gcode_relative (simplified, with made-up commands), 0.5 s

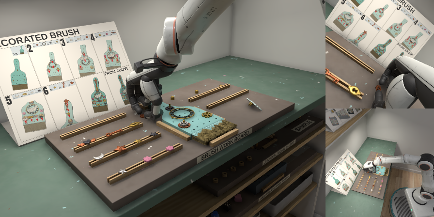R 619 -359 820, 3 -2 -100, 92 -39 4, 7, tips 24 46 154, 25 88 157, 9 62 105, -14 57 94, -30 56 84. Base. Camera 183 320 1205, 44 -80 -41, -89 -46 -4

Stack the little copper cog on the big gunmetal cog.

G91 G1 X0.0 Y0.0 Z0.0 A0.0 B0.0 C0.0 S0.1
M100 (thumb) -0.2 3.4 -0.8
M100 (index) 1.2 -6.6 -1.6
